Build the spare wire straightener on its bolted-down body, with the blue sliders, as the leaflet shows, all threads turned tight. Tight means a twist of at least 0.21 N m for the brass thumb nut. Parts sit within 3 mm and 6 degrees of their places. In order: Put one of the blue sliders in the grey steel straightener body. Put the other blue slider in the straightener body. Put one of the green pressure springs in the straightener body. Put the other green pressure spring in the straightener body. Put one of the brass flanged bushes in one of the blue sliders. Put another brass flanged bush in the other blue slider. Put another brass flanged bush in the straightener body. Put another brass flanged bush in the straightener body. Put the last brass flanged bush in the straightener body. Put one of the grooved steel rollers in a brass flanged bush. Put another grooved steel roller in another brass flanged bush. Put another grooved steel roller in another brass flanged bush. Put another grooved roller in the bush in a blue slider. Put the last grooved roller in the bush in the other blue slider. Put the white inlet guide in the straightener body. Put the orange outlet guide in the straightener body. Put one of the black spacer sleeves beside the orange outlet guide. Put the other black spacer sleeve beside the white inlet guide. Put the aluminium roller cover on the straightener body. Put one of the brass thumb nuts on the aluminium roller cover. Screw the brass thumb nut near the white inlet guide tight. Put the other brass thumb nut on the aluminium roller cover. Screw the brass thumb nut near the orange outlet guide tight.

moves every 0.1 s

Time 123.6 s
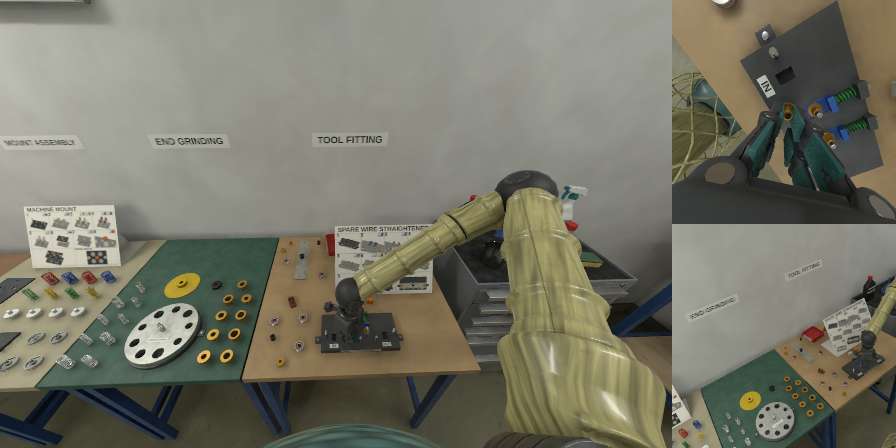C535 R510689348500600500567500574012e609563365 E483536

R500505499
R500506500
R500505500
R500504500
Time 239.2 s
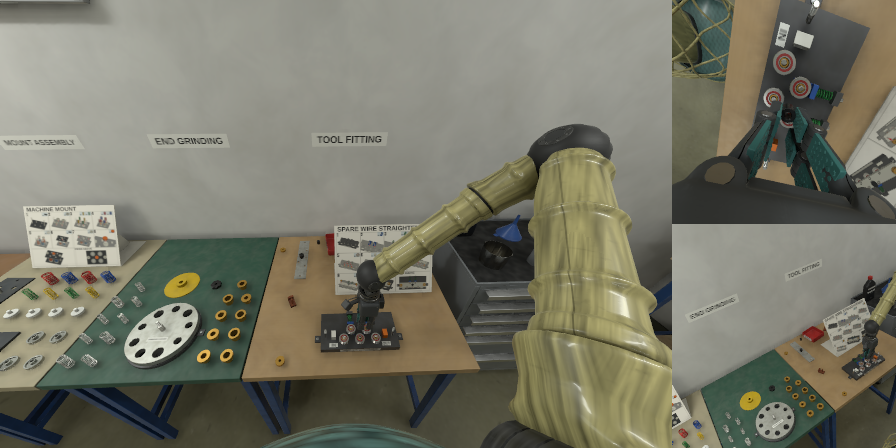C535 R528680357499600500496500600017e614538355 E483536

R554499500e550501466
R547500501e543502468
R539500501e534502472
R529500501e524502479
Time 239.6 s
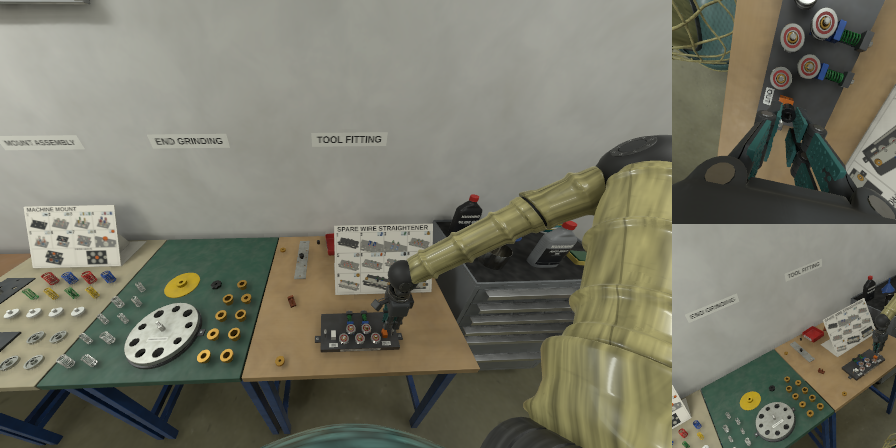C535 R549680357499600500496500600017e634539340 E483536

R519501501500499499500
R511504501
R506505501
R502504500
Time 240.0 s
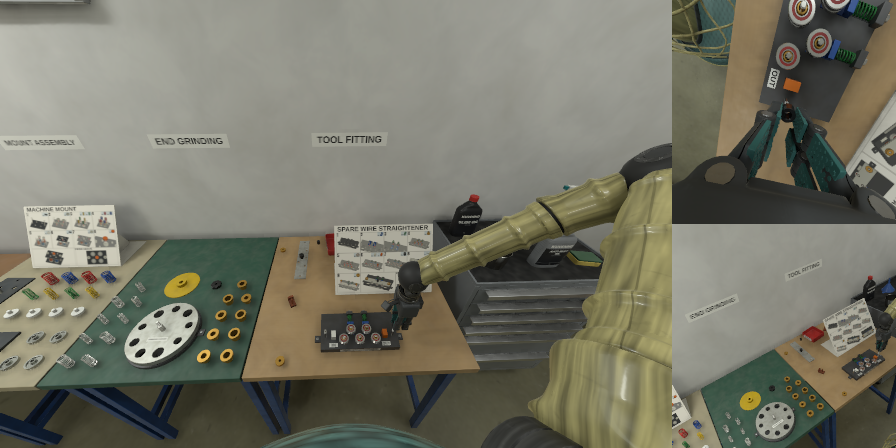C535 R555682357500600500495500600017e639540336 E483536

R499503500
R499502500
hold
hold
